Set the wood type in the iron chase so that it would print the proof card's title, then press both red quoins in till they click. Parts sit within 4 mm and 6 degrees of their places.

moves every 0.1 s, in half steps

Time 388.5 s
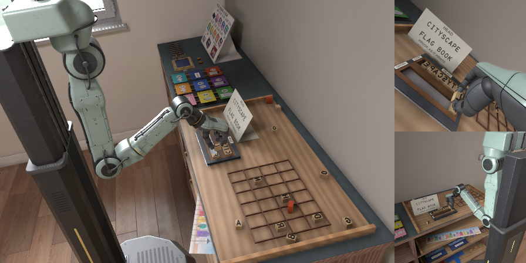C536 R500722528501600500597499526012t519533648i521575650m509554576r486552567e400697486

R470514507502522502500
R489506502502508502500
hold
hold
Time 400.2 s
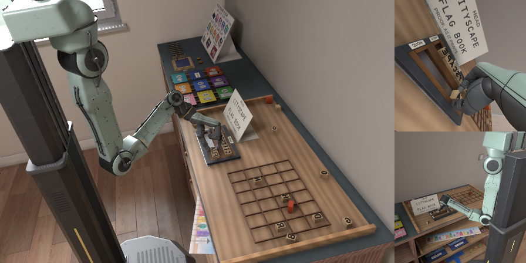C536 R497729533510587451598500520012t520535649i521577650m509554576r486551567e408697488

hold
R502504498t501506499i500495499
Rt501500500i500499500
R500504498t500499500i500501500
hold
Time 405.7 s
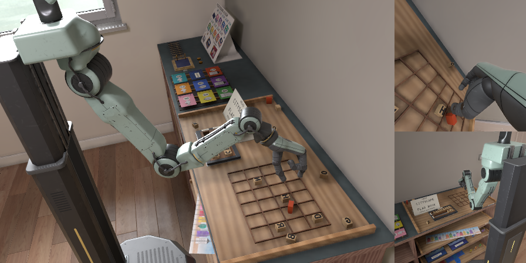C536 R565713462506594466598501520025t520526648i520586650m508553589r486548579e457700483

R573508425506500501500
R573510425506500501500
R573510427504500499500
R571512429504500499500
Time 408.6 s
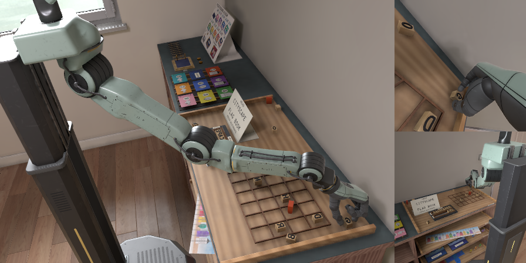C536 R600731427505597474598500521014t520534648i520581650m508553589r486548579e488667460

Rt499503500i500496500
Rt499503500i500496500
Rt499503500i500496500
Rt500503500i500496500
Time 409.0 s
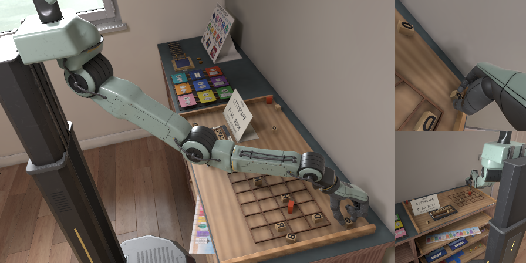C536 R600731427505597474598500521008t519537648i521576650m508553589r486548579e488667460

Rt500503500i500496500
Rt500503500i500496500
Rt500501500i500499500
Rt501505498i501495498m500500498r500501499
Rt501509497i501491497m500500496r500500496
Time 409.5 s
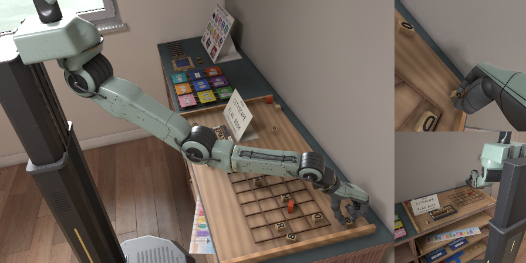C536 R600730427505597474598500521006t519539648i521574650m508553588r486548579e488667460

Rt501510497i501490497
Rt501510497m500500496r500500496
Rm500500496r500500497
Rr500500497
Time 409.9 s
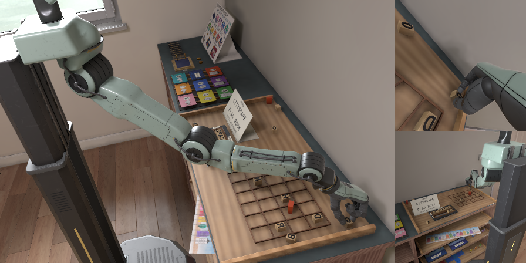C536 R600731427505597474598500521005t519540648i521574650m508553583r486548574e488667460

Rm500500496r500501497
hold
Rt501509498i502490497m500500496r500501497
hold
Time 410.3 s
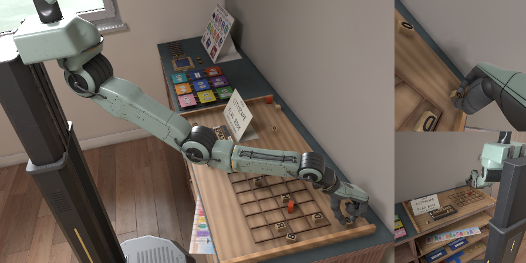C536 R600731427505597474598500521005t519539648i521574650m508553579r486549570e488667460

Rm500500497r500501497
R498498500m500501497
hold
Rr500502499
hold
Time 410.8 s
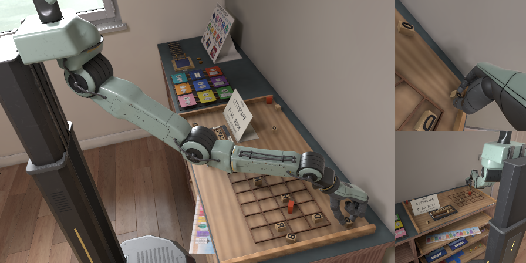C536 R600730427505597474598500521005t519539648i522573650m508554576r486552567e488667460

hold
R500494500
R499488504
R489476514500504500500
R479466529500508500500
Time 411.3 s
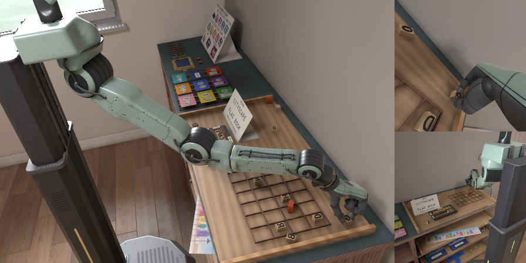C536 R599728429505597474598500520005t519539648i522573650m508554576r486552567e486670462

R468468545500512500500
R458478558500516500500
R452484567500518500500
R447486576500522502500
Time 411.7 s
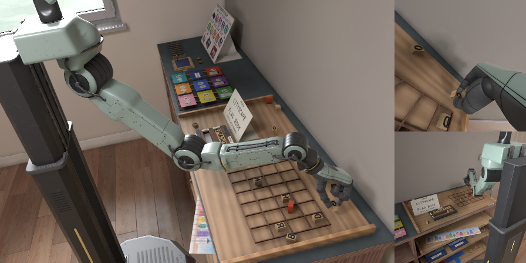C536 R590722440503597474600499509005t519539648i522573650m508554576r486552567e478683470

R440490583500524502500
R437494587500524502500
R437496589502524502500
R437498589502524502500
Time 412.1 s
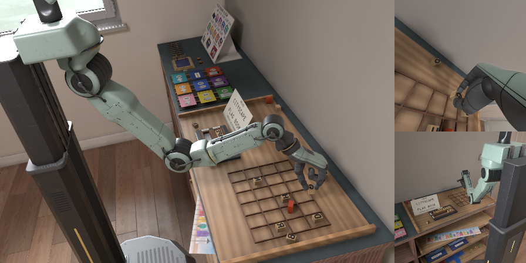C536 R577720459499597474600499491005t519539648i522573650m508554576r486552567e467693482

R437500587500524502500
R437502587500526502500
R437506589500526502500t502510497i501491497
R439508589499524504500
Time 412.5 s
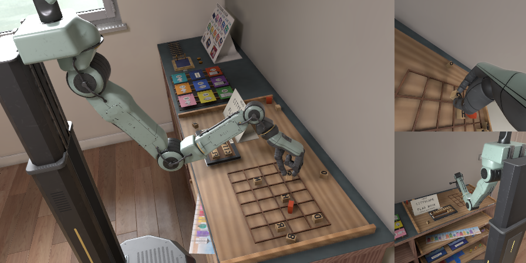C536 R562720478494597475596499472005t519539648i522573650m508554576r486552567e457700492

R439508587501524504500
R439510587502524502500
R437516587500524502500
R437522585500524502500
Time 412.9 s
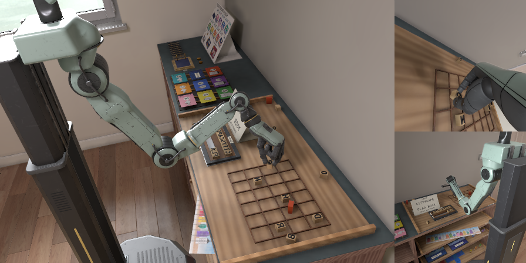C536 R548722497489597477589499455005t520540648i521574650m508554576r486552567e450702501

R443528578500522502500
R460530558500516502500
R476530537502510502500
R489520516502504502500
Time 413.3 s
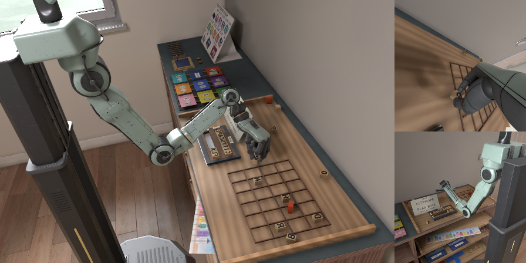C536 R539729510486597478583499444005t520540648i521574650m508554576r486552567e445704505

R497510506
hold
hold
R500502500t502508498i501491498
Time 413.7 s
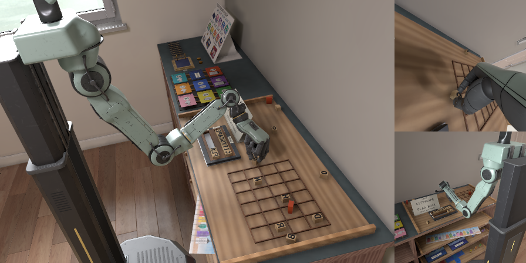C536 R538730511486597479583500444005t520540648i521574650m508554576r486552567e445704505

Rt501504499i501496499
Rt499500500i500501500
Rt500499500
Rt500499500
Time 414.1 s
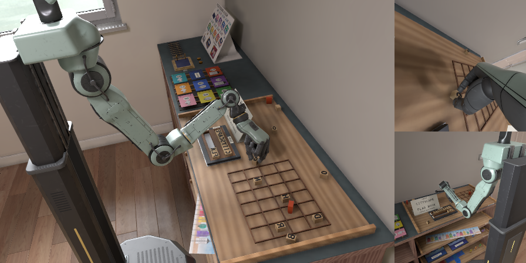C536 R538730511486597479583500444007t520538648i521576650m508554576r486552567e445704505

Rt500499500i500501500
Rt500498500i500502500
R500496500t500493500i499506500m500500502r500499502
R500488500t500490500i499509500r500498506
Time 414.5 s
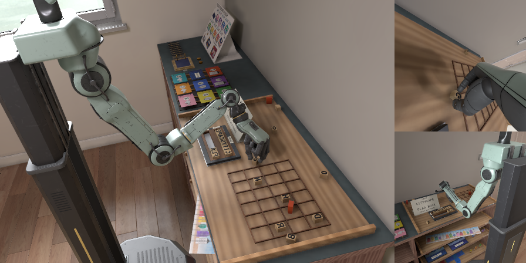C536 R538730511486597479583500444013t520534648i521579650m508554577r486552568e445704505

R500482500t500488500i499511500m500498509
R500482500t500490500i499509500m500498509r500499506
R500484500500498500500m500499509r500499506
R500488500502482498500t500496500m500500506r500499505
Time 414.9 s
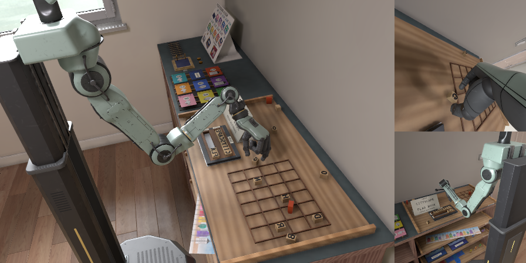C536 R539726511487597479584500446029t520523648i520590650m508552587r486549577e446703506

R498494500507462497500r500499504
R496498497509442497500r500499502
R496498497511428496500
R496500497513426496500
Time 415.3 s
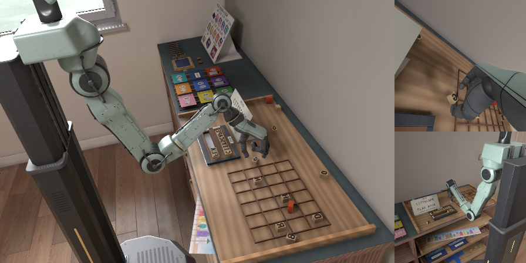C536 R538725511498598482600500490030t520522648i520590650m508552589r486548579e438707499

R498500498514428500500
R500500498514430502500
R501500496512432502500
R501498496512430504500
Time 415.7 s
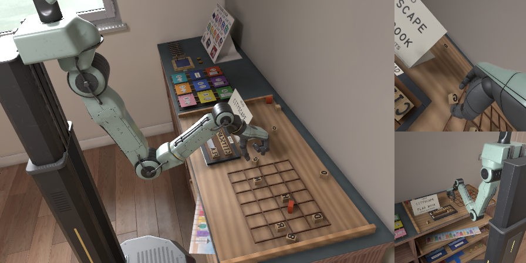C536 R538726511504600491590501543030t520522648i520590650m508552589r486548580e435708493

R502498498513426506500
R502500498511430508500
R503500496509442508500
R502498498507460507500
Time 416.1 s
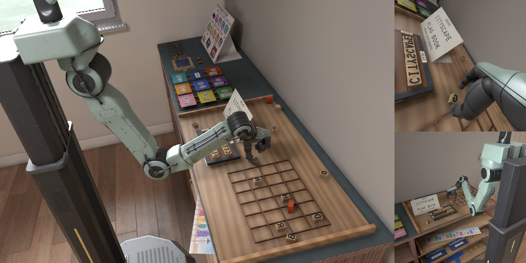C536 R539725511501600499560500580030t520522648i520590650m508552589r486548580e445705488

R500498498503480505500
R500500500
hold
hold
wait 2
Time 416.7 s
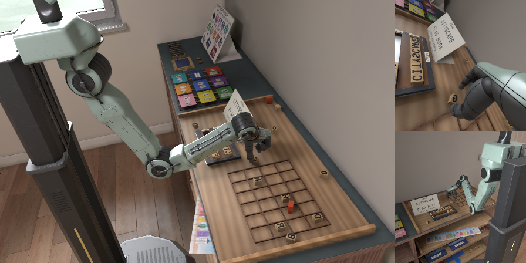C536 R539725511500600500556500583030t520522648i520590650m508552589r486548580e448704487

R500502500
hold
hold
hold
R500512500500498500500t500502500i500498500
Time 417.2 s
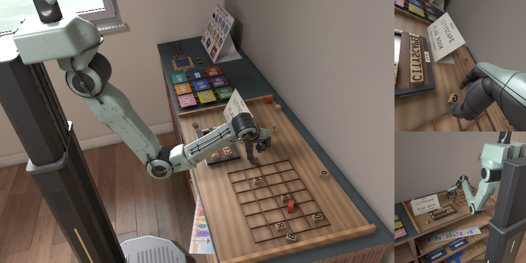C536 R539725511500600500556500583030t520522648i520590650m508552589r486548580e448704487

R498524500500496500500t500505500i500495500
R498524500
R500516498t500504500i500495500
R500508498t500503500i500495500
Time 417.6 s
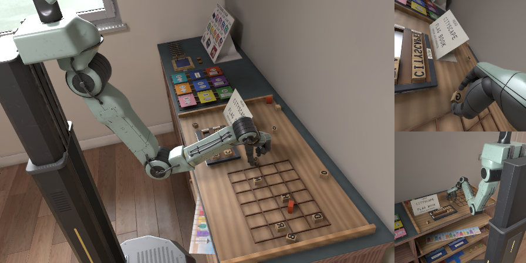C536 R539730511500600500555500584023t520526648i520586650m508552589r486548580e447704487

R500502500t500503500i500495500
Ri500495500
Rt500503500i501495500
Rt500503500i501495500
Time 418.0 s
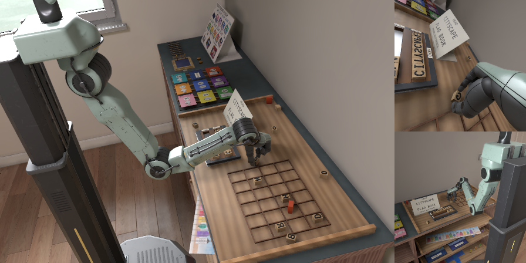C536 R539730511500600500555500584018t520529648i520580650m508552589r486548580e447705487

Rt500503500i501495500
Rt499504500i500495500
Ri500495500
Rt500501500i500498499
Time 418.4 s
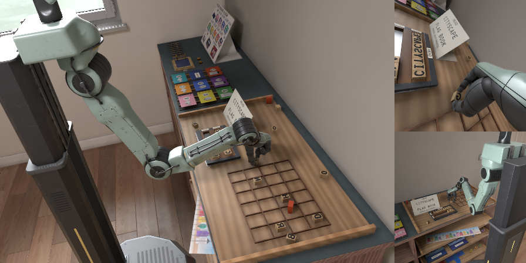C536 R539730511500600500555500584013t519531649i521576651m508552589r486548580e447705487

Rt501505499i501494498m500500498r500500498
Rt501510498i501490497m500500496r500500496
Rt501511497
Rt501512497i501489497m500500496r500500496
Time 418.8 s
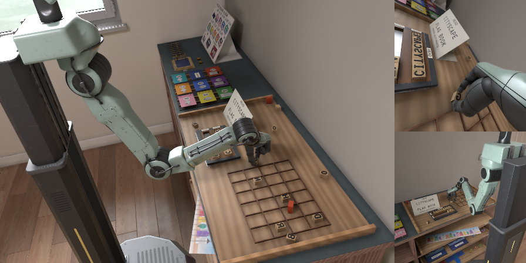C536 R539730511500600500555500584012t519532648i521574650m508552586r486548576e447705487

Ri502489497m500500496r500500497
Rm500500496r500500497
Rm500500496r500501497
hold
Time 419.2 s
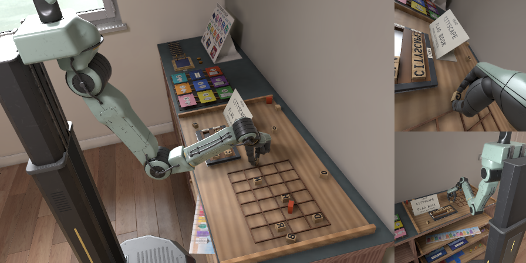C536 R539730511500600500555500584012t519533648i521575650m508552581r486549572e447705487

Rm500500496r500501497
hold
R500498500m500501497r500501497
R495486503500502500500
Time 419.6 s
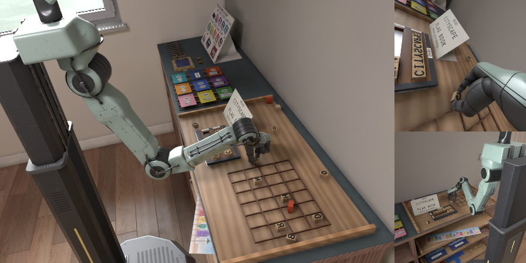C536 R539730511500600500555500584012t519533648i521575650m508553577r486550569e447705487

R487472508500508500500
R462462524500522500500m500501499r500502499
R434460542500534500500
R420466552500542500500
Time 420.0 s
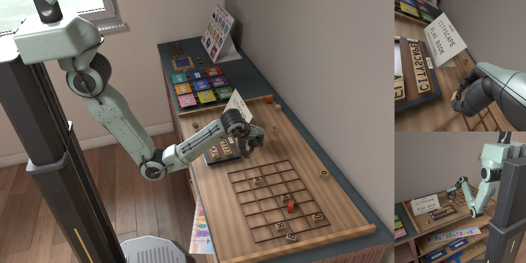C536 R531723516500600500567500574012t519533648i521575650m508554576r486552567e439707490

R416478555500544500500
R418490555500544500500
R419498551500544502500
R425502548500540502500
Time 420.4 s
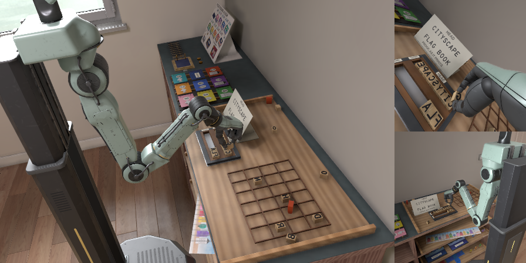C536 R512720528500600500588500547013t519533648i521575650m508554576r486552567e419711492

R432504545500536500500
R439508541502534500500
R448516532502528502500
R464518522500520502500t502511498
